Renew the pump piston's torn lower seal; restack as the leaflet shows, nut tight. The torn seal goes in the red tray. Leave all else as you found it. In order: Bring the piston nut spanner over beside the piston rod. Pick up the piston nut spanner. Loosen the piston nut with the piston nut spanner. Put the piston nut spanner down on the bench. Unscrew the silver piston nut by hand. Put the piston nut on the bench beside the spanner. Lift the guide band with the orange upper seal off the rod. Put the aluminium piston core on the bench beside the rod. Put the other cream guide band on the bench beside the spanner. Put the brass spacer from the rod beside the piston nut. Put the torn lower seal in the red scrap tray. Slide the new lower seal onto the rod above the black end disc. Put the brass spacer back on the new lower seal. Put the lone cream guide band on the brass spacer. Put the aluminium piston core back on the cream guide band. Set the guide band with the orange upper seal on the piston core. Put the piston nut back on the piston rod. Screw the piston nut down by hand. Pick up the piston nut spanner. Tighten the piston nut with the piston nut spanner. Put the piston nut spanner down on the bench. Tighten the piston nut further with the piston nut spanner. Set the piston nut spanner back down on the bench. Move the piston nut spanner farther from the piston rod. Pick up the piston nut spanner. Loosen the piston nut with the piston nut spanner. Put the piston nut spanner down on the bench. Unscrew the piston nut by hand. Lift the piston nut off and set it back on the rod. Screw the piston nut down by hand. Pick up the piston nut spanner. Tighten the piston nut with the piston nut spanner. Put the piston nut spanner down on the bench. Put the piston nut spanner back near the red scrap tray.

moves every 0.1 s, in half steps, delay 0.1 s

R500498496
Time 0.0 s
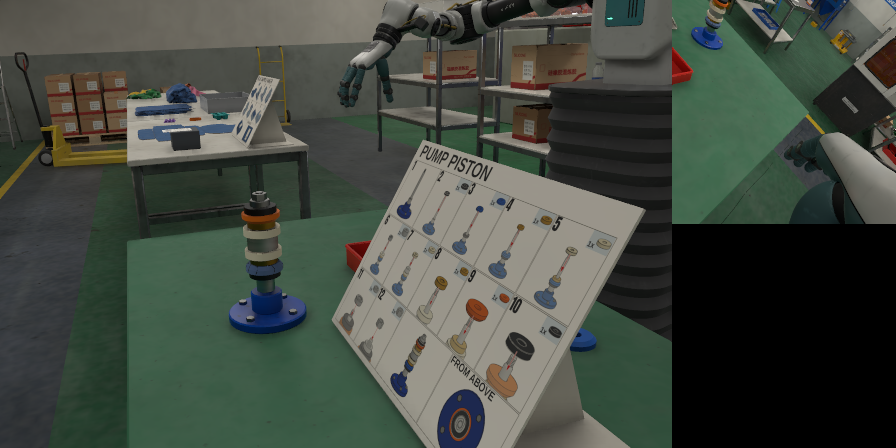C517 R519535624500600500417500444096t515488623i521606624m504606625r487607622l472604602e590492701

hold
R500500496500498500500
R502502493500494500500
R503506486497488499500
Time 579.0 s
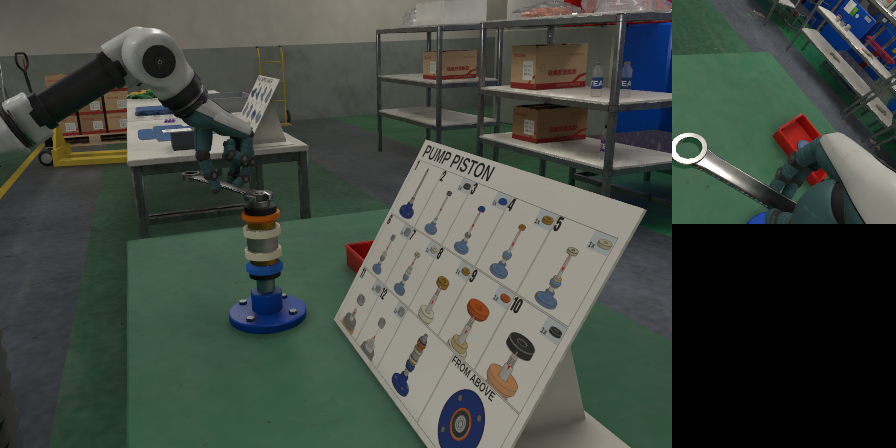C517 R455552489500600501578500563014t515530624i523558625m506560624r490543556l478542551e364530458

R503494503500502500500
hold
hold
R506494504499506498500
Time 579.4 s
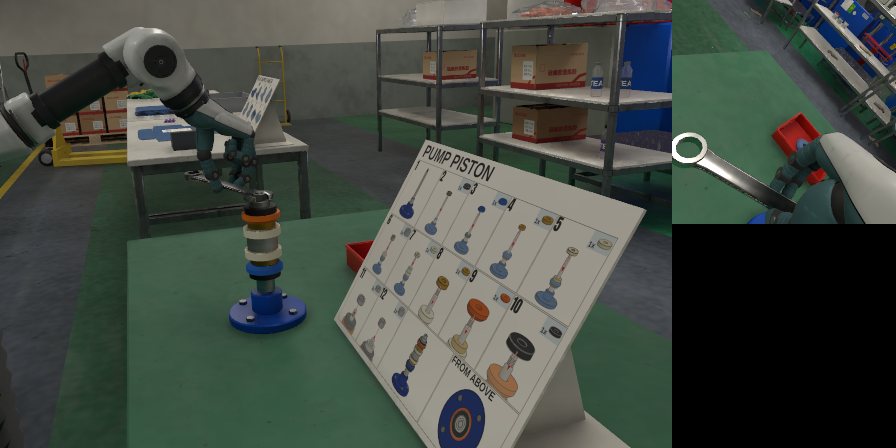C517 R455552489499600501579500562014t515530624i523558625m506560624r490543556l478542551e364530459

R509494505499510498500
R512494508499512498500
R514494509499512498500t505533486i498488495m499490495
hold
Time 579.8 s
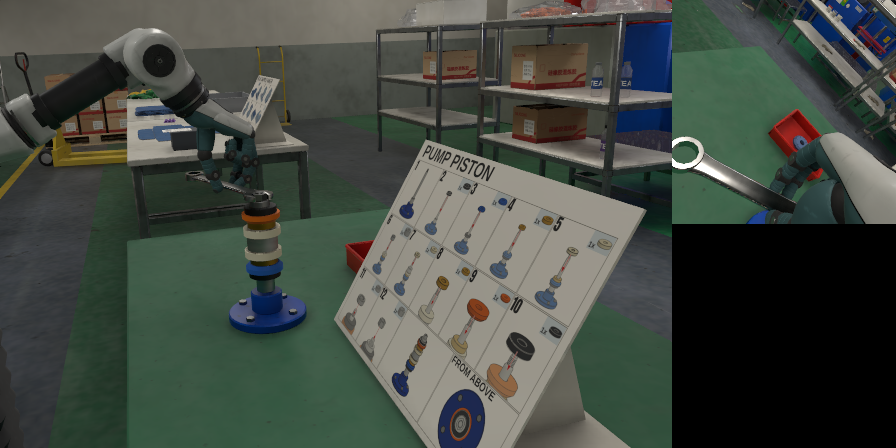C517 R456552489499600500583501556014t514528625i523556625m506559624r490543556l478542551e364530461

hold
Ri499491497m499491497
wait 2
R506494504501496497500
R503494501503492497500
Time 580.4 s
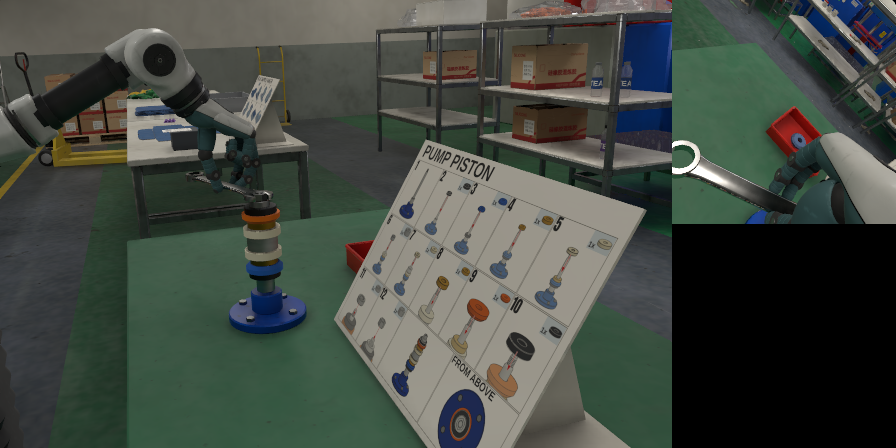C517 R456552489499600500583501555014t514527625i524556625m506558625r490543556l478542551e364530462

R497494499503486497500
R493494494504482494500
R491494493502482495500t505535485i498490496m500491495
R490494495503486497500
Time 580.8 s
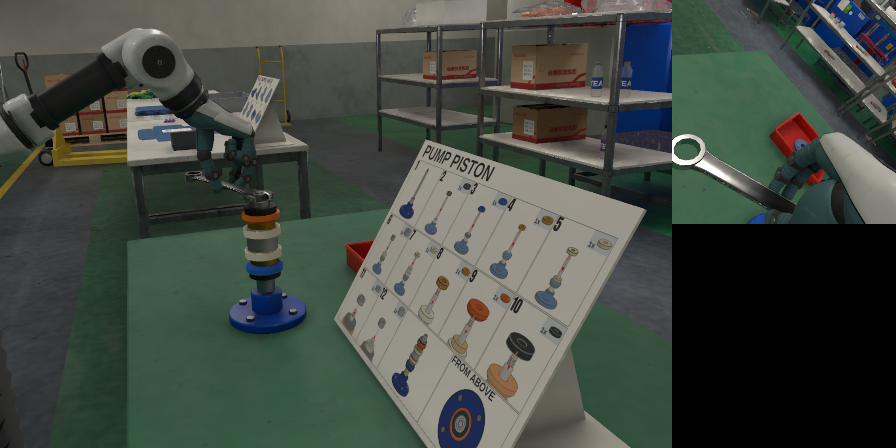C517 R455552489501600502577498563014t516530624i524559626m506560625r490543556l478542551e363530456

R491494504501492497500i497486494m500488494
R490494508
R490496513
R490494513
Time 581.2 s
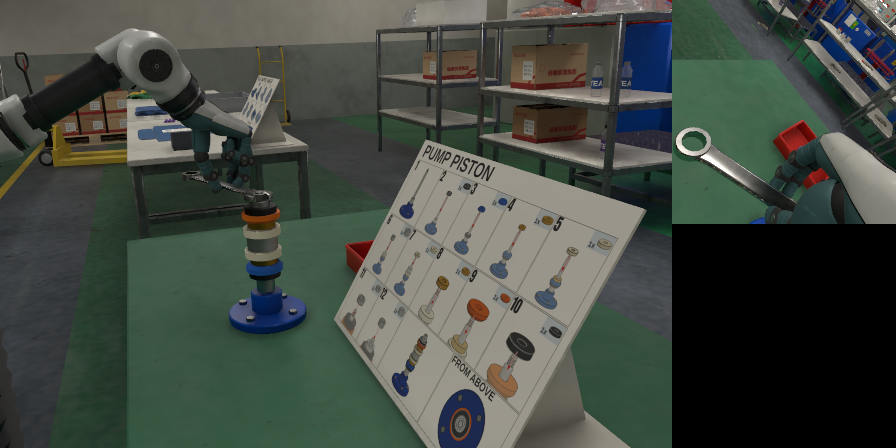C517 R454552488503600503574496567014t516532624i524560626m507561625r490543556l478542551e362530455

R493496509t503531487i497484494
hold
hold
hold
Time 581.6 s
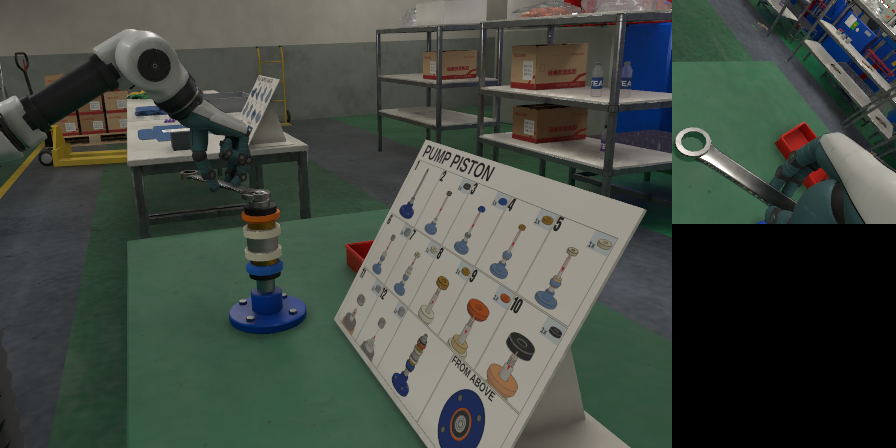C517 R453552490503600503574496567014t516532624i524560626m507561625r490543556l478542551e362531455

R496494506
R492494512t502529488i498485495
R487494522t502528488i498486495m499488494
R482498531t502527489
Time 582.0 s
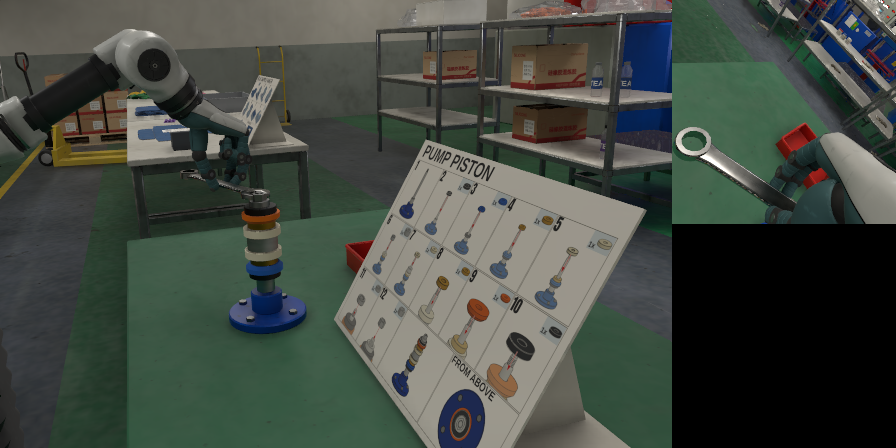C517 R453552491503600503574496567014t516532624i524560626m507561625r490543556l478542551e362531456

R479502540500502500500m499489495
R477510545500506500500
R475520546502512499500
R476530544502516499500
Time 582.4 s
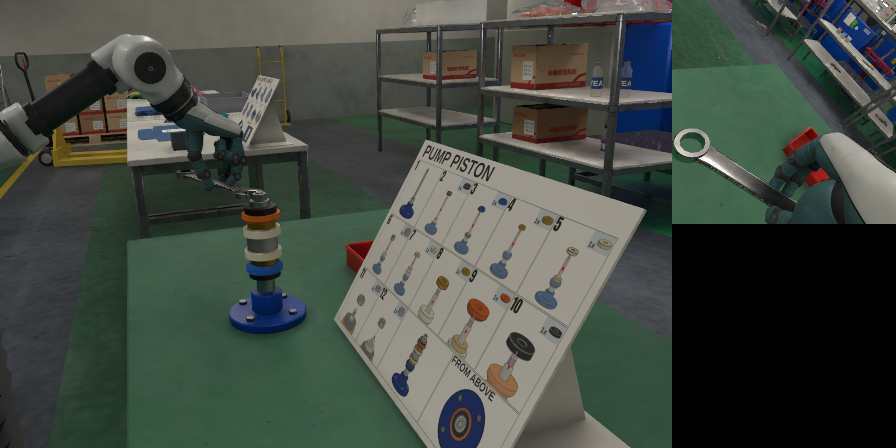C517 R449554499502600503576496565014t516532624i524560626m506561626r490543556l478542551e359534462

R477540541501518497500t502526490i498487495
R480544538501516497500
R482554531501514497500
R487558522500512500500
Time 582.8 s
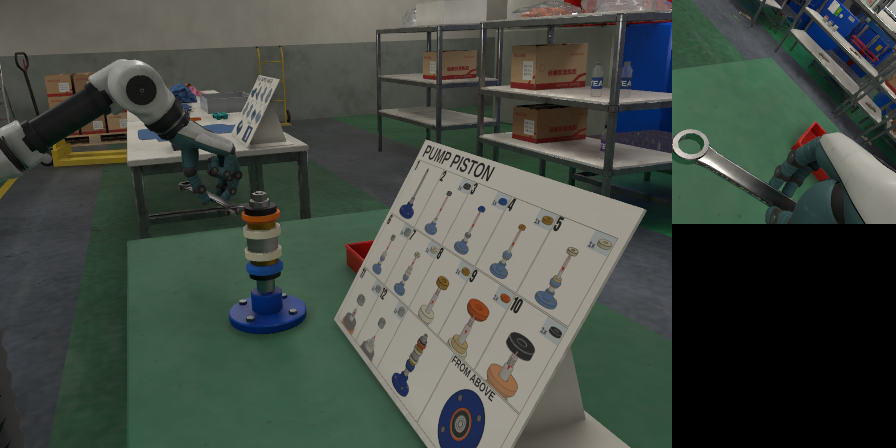C517 R446562506504600504583495556014t516531624i525560626m506561626r490543556l478542551e352540471

R490564519500512500500
R492564518500512500500
R489566517499512498500
R489566515499510498500
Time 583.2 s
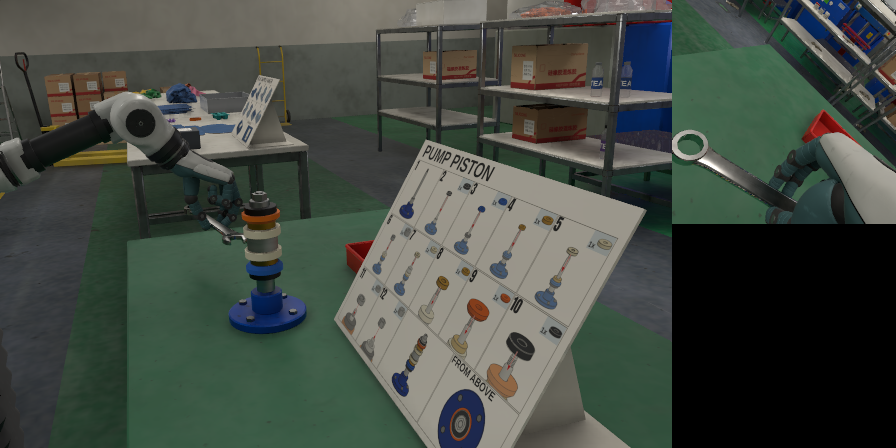C517 R444577510504600503587495548014t515531624i525560626m506561626r490543556l478542551e345544478

R491562514499508498500
R494556511500506500500
R496542506
R496526501
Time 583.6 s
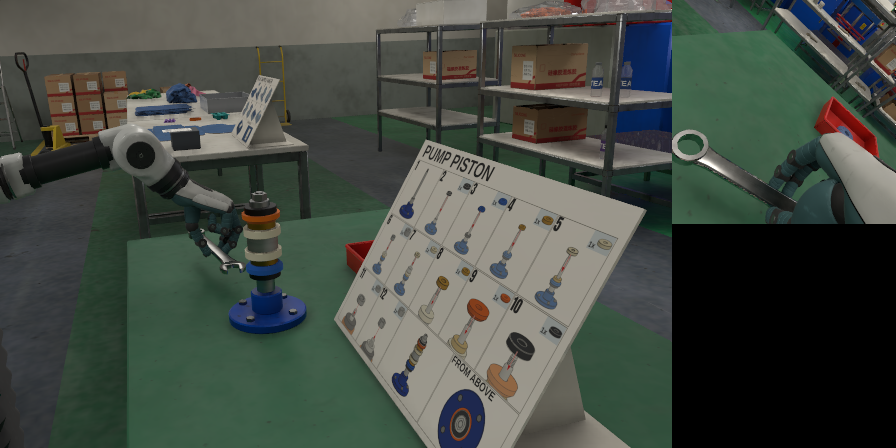C517 R443588512504600503589495544014t515531624i525560626m506561626r490543556l478542551e342545481

R498510501
hold
hold
hold
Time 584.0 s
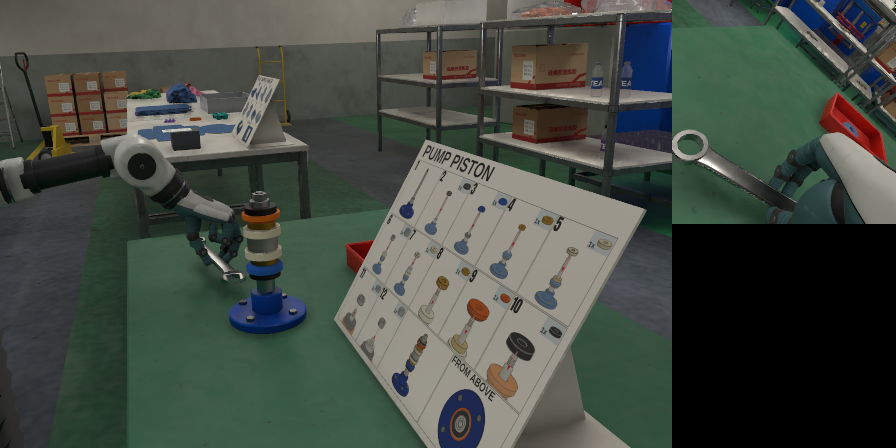C517 R443591512504600503589495544014t515531624i525560626m506561626r490543556l478542551e342545481

hold
hold
R496502501499502498500
R496510501499506498500
R496522501499508496500
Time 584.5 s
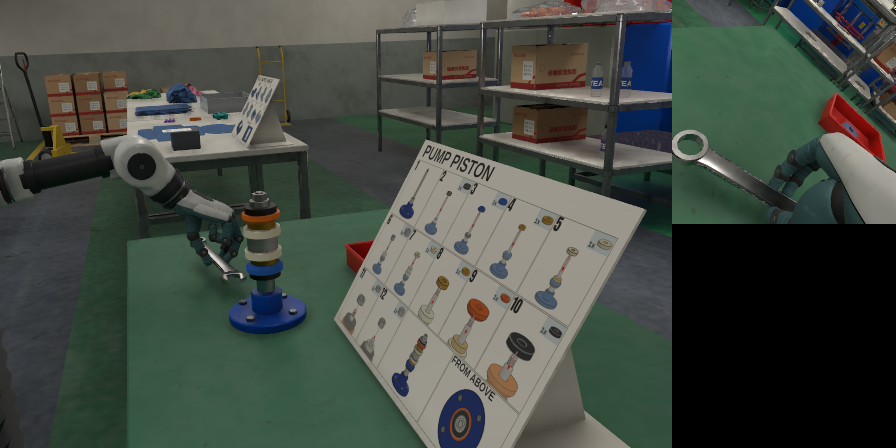C517 R443592512505600503590494544014t515531624i525560626m506561626r490543556l478542551e342545481

R498526501499508496500
R498524501t504526490m499488494
R498516501t503520493i498491497m499491496
R498506501t501507498i499497499m500497499
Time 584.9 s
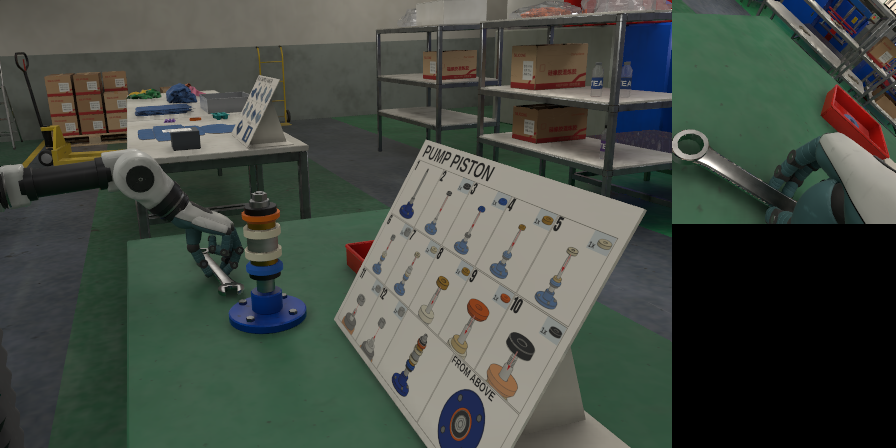C517 R443597512506600502591493540014t516531624i525560626m506561625r490543556l478542551e341545483

Rt499499500i500501500m500501500
Rt499497500i500503500m500503500
Rt499495500i500504500m500505500
Rt499490500i499511499m500509499r500499502l500499501
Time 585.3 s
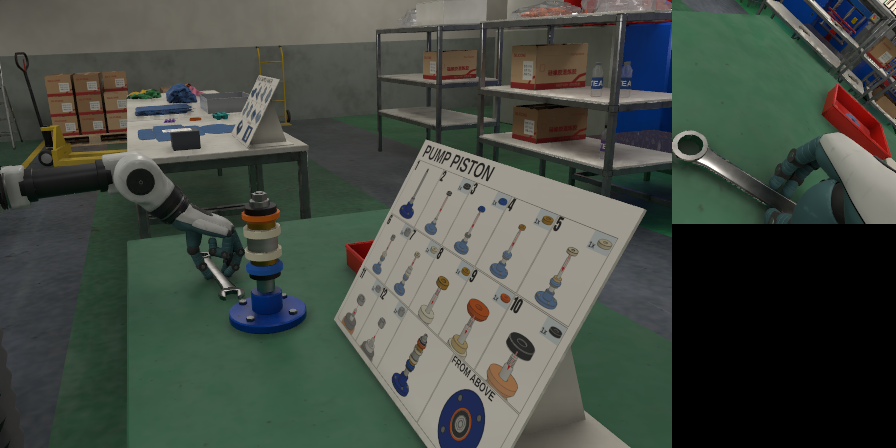C517 R443598512507600502591493540019t516529624i525563626m506564626r490543556l478542551e341545483

Rt499490500i499508500m500507500r500498506l501498505
Rt499492500m500503500r500500505l500499504
Rt500495500r500499503l500499502
Rr500500502l500500502
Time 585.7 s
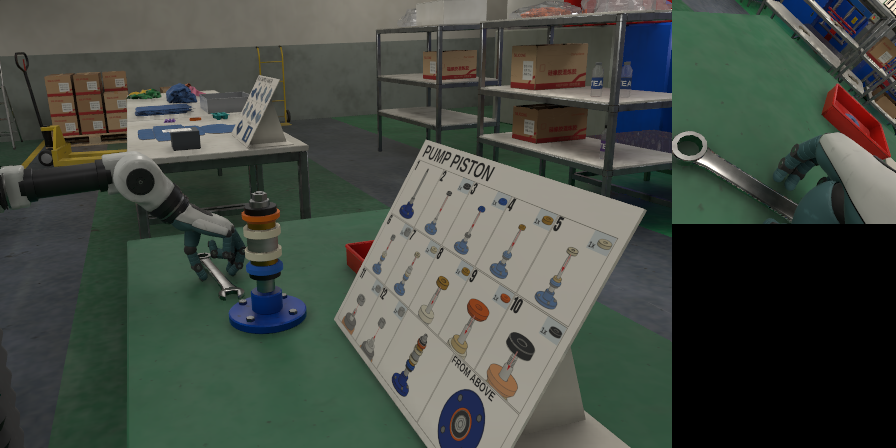C517 R443598512507600502591493540036t515520624i524572626m506571626r490541561l478540555e341545483

Rr500500502
Rt500499501r500500502
Rt500500501r500500502l500500502
Rr500500502
Rt500501500r500500502
Rt500501500r500499501l501500501
R499494503t500502500
R499486503l501499501
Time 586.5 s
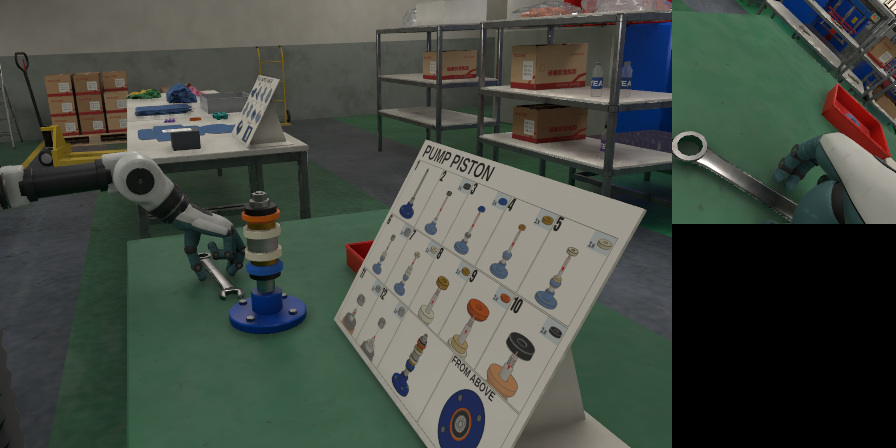C517 R443597512506600502591493540037t515520625i524572626m506571626r490541566l478540559e341545483

R495472509503500501500t500503500
R489462521509500505500
R477460541516498509500
R468464562523496515500
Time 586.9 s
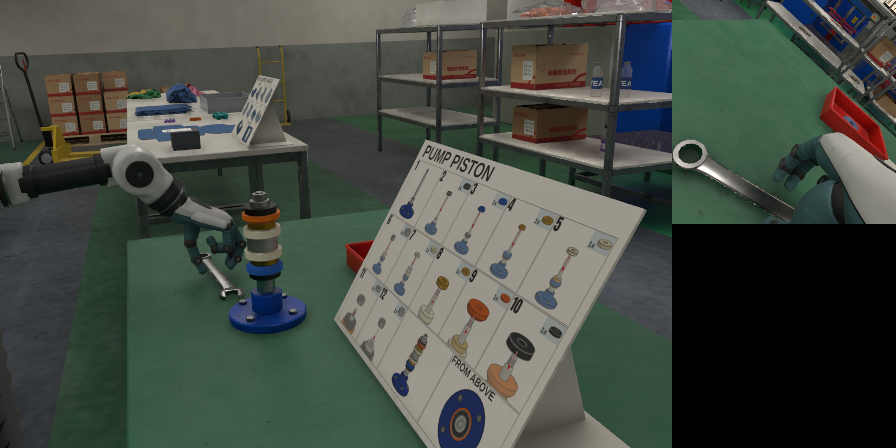C517 R442594514505600504592494540034t515522625i524572626m506571626r490540566l479539560e340545483

R463472575527494520500
R462474579530494523500
R465478570527494520500
R474482553521496515500
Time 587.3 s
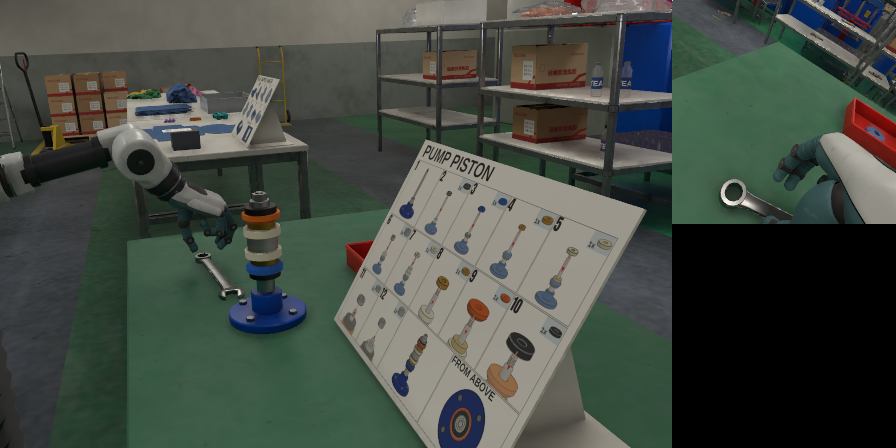C517 R435588527493598521591498542033t515523625i524572626m506571626r490540566l479539560e340545487

R483488533513496510500
R491492514506498504500
R495496504
hold
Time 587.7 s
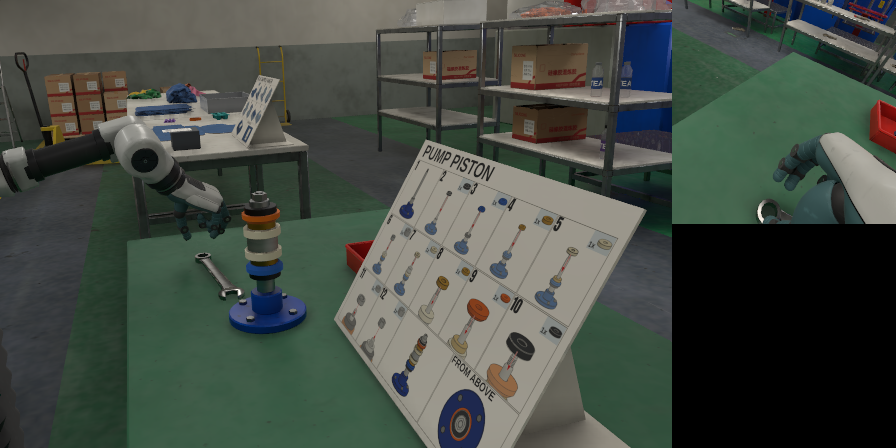C517 R431586535485594530590500544033t515523625i524572626m506571626r490540566l479539560e340545488

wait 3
Rt500496501i499505501m500496498
Rt500486502i497516502m499483486
Rt500474500i494526500m499474467
Rt500471497i493526496m500479459
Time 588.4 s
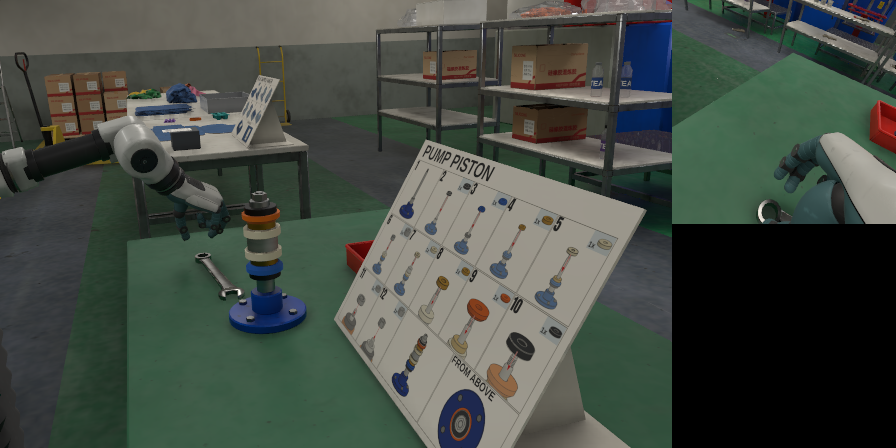C517 R431586535485594531590500544039t515517626i523579627m506563621r490540566l479539560e340545488

Rt500479497i494517496m501491470
Rm501500484
Rm500501493
hold
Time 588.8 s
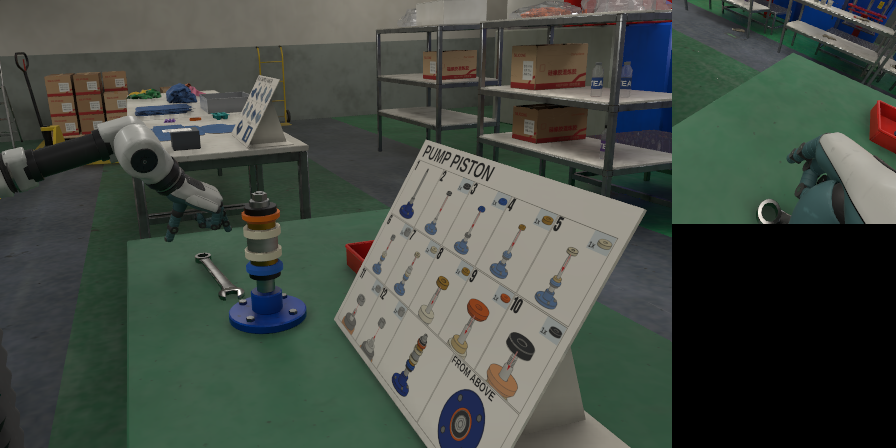C517 R431586535485594531590500544071t515488623i515605624m506543578r490540566l479539560e340545488

hold
hold
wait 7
R498498501t500516502i500483502
R498500501
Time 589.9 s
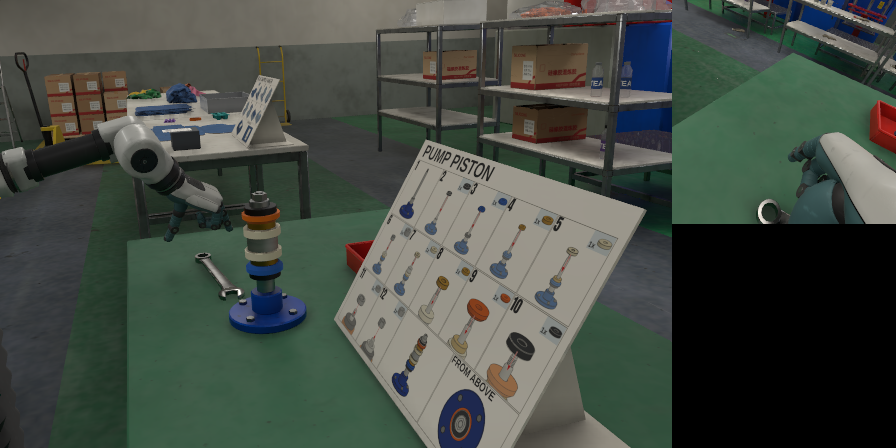C517 R431586535485594531590500544072t515488623i515606624m506544575r490540566l479539560e340545488

R499502503i500486500
R499504503i500489500
R499504503t500503498i500488500
R498504501t500508499i500495500
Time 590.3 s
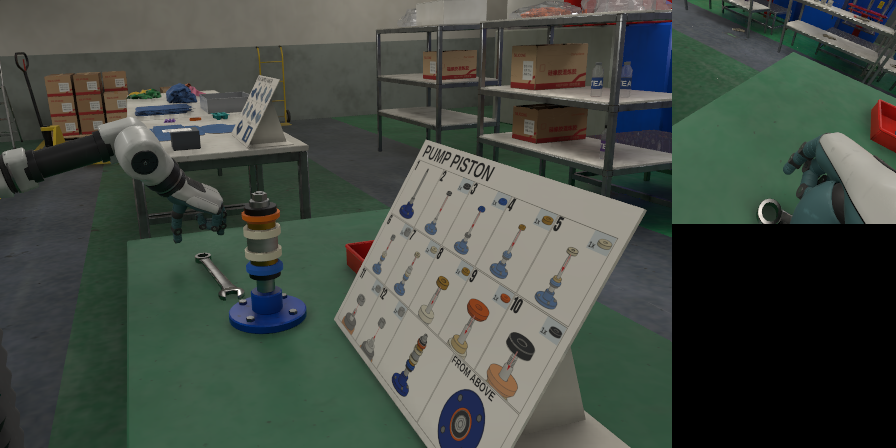C517 R431587535485594531590500544045t515504625i515586625m506544575r490540566l479539560e340545488

R498504501t500511500i500496500
R498504501t500501500i500497500m500500499
R498506501500502500500t500504500i500490499m500500498r500500499l500500499
R499504503t500503500i500499500m501500500r499500500l500501500
